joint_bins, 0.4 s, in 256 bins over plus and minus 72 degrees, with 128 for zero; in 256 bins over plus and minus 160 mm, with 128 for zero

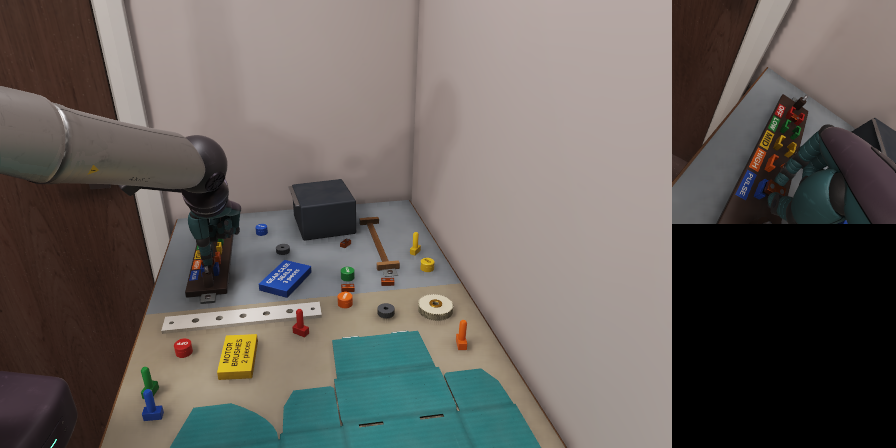R joints 0 30 67 105 2 38 -48, 251 414 48, -7 -2 -100, -26 97 0, 1, tips 15 35 124, 16 57 126, 7 44 65, -10 42 57, -22 41 52. Torso joints 530. Base. Camera 605 -289 483, -16 88 -45, 99 17 -3

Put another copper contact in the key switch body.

127 129 127 128 127 127 128 0 128 128 128 128 128 128 128 128 128 128 128 128 128 128 128 128 128 128 128
